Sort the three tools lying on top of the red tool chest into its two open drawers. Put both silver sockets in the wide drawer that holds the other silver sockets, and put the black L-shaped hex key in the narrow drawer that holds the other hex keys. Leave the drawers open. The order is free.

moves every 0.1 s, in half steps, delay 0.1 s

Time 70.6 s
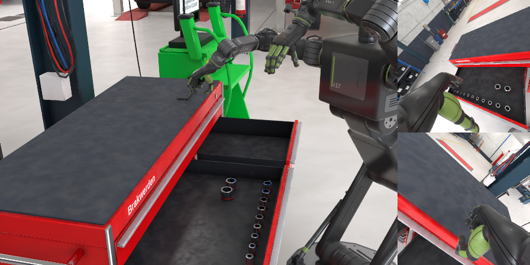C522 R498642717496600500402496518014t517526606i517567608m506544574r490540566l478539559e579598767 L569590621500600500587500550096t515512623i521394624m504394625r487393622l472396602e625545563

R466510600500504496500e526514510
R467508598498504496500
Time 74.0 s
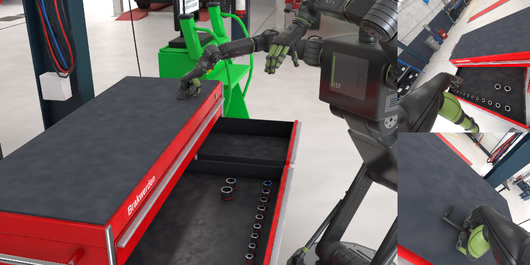C522 R488654742500600500402500521003t518532606i519556607m506543575r490540566l478539559e582600769 L569590621500600500587500550096t515512623i521394624m504394625r487393622l472396602e625545563

Rt500502499i500499499m500500499
Rt500506498i500498498m500500497r500500498l500501498
Rt501509497i501496497r500500497l501500497
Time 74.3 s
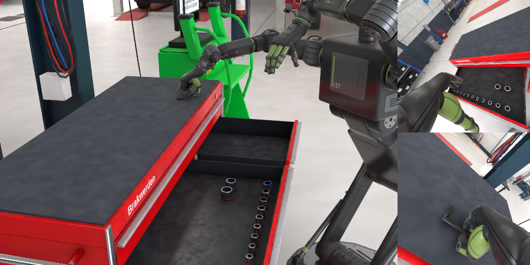C522 R488654742500600500402500521002t518532606i519555607m506543574r490540566l478539559e582600769 L569590621500600500587500550096t515512623i521394624m504394625r487393622l472396602e625545563

R504500500m500500497l501501497
R504492500i501493497m500500497r500500497l501501498
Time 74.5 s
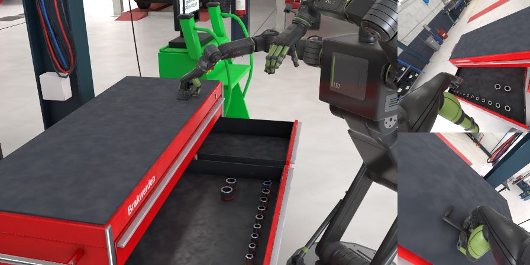C522 R488654742500600500402500521000t518534606i519556607m506543572r490540563l479539557e582600769 L569590621500600500587500550096t515512623i521394624m504394625r487393622l472396602e625545563

R504480498t500507497m500500497r500500497l501501498
R502470499m500500497l500500498
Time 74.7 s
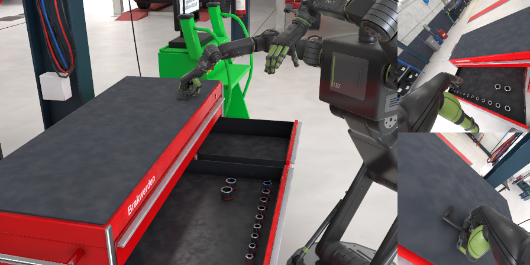C522 R488654742500600500402500521000t518534606i519555607m506544570r490540562l479540556e582600769 L569590621500600500587500550096t515512623i521394624m504394625r487393622l472396602e625545563

R504466498t500508497i501492496m500500497r500500497l500500498
R504462498
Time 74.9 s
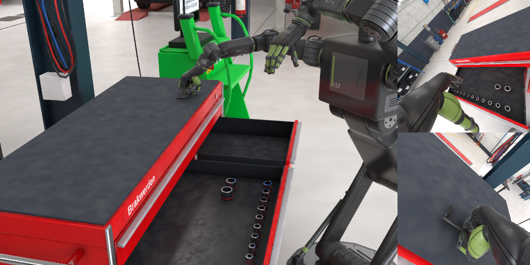C522 R488651742500600500402500521000t517534606i519555608m506544568r490540560l479540554e582600769 L568590621501600500587500550096t515512623i521394624m504394625r487393622l472396602e625545563

R504460498m500500497r500501497l500501498
R504472498
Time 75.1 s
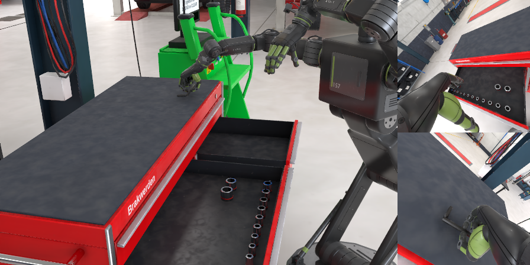C522 R488647742500600500402500521000t517535606i519555608m506544567r490540559l479540554e582600769 L569590621500600500587500550096t515512623i521394624m504394625r487393622l472396602e625545563

Ri502492495m500500497l500501498
hold
